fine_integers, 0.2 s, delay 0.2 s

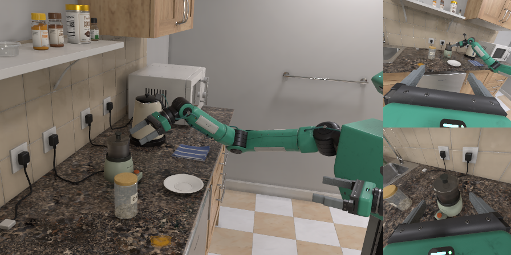R 745 -614 163, 88 -11 -47, -12 -99 1, 110. L 524 59 202, 43 -90 -7, -90 -43 1, 110. Camera 1306 570 649, -53 -78 -32, -83 55 5
74484,-61384,16313,26276,-1547,15863,11000,52411,5879,20177,15958,-10004,14796,11000

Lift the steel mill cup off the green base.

79480,-61930,13275,26268,-1556,15870,11000,52436,5875,20157,15948,-10000,14803,11000
